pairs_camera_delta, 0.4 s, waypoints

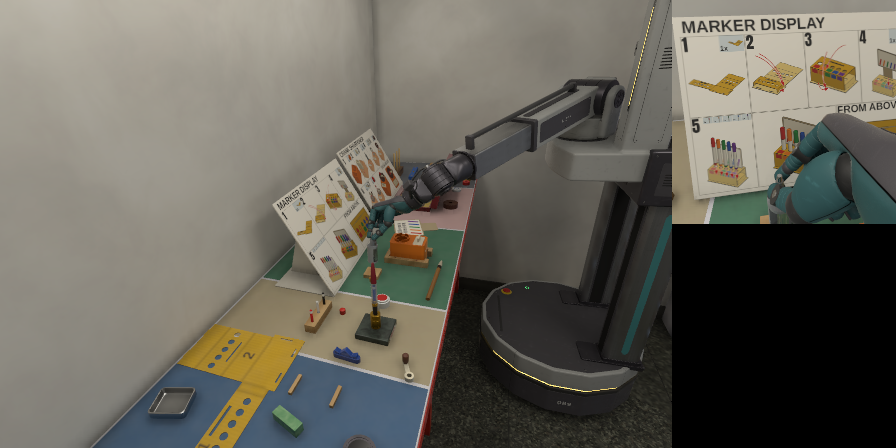R 106 33 1034, -40 92 -1, -66 -27 70, 0, tips 16 42 122, 17 60 122, 7 36 82, -8 28 67, -17 30 58. Base. Camera 1413, -9 -90 -43

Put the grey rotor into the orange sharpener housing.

position x=+59 y=-76 z=+25 rotation rx=+1.0 ry=+6.1 rz=+2.4 thumb thumb_x=+2 thumb_y=+18 thumb_z=-8 index index_x=+2 index_y=-15 index_z=-5 middle middle_x=+0 middle_y=-1 middle_z=-4 ring ring_x=+0 ring_y=+1 ring_z=-3 little little_x=+0 little_y=+1 little_z=+0 | base forward=+0 left=+0 turn_left=+0.0
